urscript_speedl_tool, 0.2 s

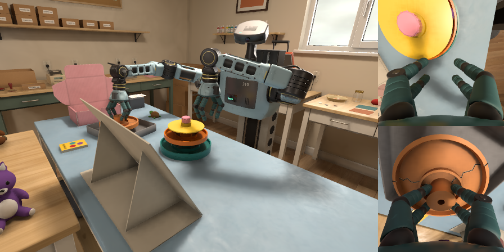R -341 355 1006, -4 98 -19, 97 0 -22, 31, tips 18 -23 130, 19 25 131, -19 24 131, -19 -25 131. L 82 271 812, 0 100 0, 84 0 54, 45, tips 18 31 131, 19 -31 131, -19 -31 131, -19 31 131. Base. Camera 438, 1 37 93, 100 -2 0

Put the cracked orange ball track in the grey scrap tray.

speedl(in_tool([0.014, -0.001, 0.076, 0.00, 0.00, 0.00]), a=5) # right
rq_move(217) # right
set_thumb([0.000, 0.000, 0.000]) # right
set_index([0.000, 0.000, 0.000]) # right
set_middle([0.000, 0.000, 0.000]) # right
set_ring([0.000, 0.000, 0.000]) # right
speedl(in_tool([0.001, -0.002, 0.001, 0.00, 0.00, 0.00]), a=5) # left
rq_move(150) # left
set_thumb([0.000, 0.000, 0.000]) # left
set_index([0.000, 0.000, 0.000]) # left
set_middle([0.000, 0.000, 0.000]) # left
set_ring([0.000, 0.000, 0.000]) # left
set_base([0.000, 0.000, 0.00])
